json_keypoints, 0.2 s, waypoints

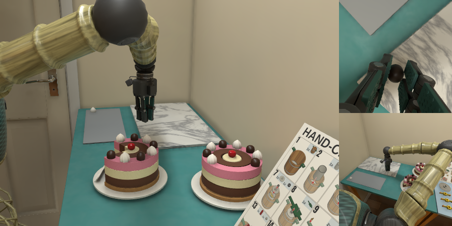R 661 -206 89, 0 1 -100, 98 20 0, 22. Camera 105 -1199 481, 53 79 -32, 83 -55 2
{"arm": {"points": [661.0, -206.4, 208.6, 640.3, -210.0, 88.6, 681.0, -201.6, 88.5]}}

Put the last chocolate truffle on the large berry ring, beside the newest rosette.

{"arm": {"points": [658.5, -260.0, 219.0, 639.7, -264.1, 99.1, 676.0, -256.6, 98.9]}}
